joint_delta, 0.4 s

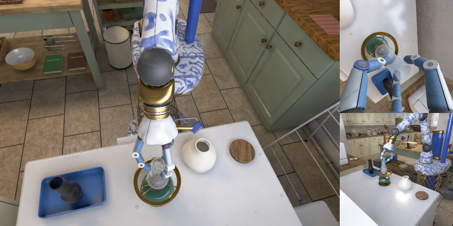R joints 9 16 -2 105 9 30 22, 603 -85 231, 50 -3 -87, 66 -63 40, 35, tips 0 -23 145, 23 14 146, -22 14 146. Torso joints 560. Base. Camera 767 -110 729, -54 13 -83, 15 99 6

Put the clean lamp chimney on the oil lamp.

R501501500499501501499504t500497500i501501500m499501500
